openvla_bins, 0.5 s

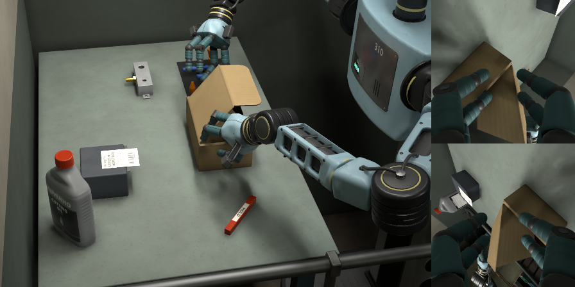R -32 -175 1678, -30 93 -20, 62 35 70, 41, tips 19 -29 131, 19 29 131, -19 35 132, -19 -28 131. L 5 -10 1512, -51 11 85, -69 -64 -33, 35, tips 19 26 131, 19 -26 131, -19 -24 131, -19 29 132. Base. Camera 1001, 2 -80 -60

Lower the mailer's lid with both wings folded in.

153 97 64 174 184 160 94 128 128 128 128 128 128 128 125 127 128 128 128 128 128 128 128 128 128 80 128 128 128 128 128 128 128 126 128 128 125 127 128 128 128
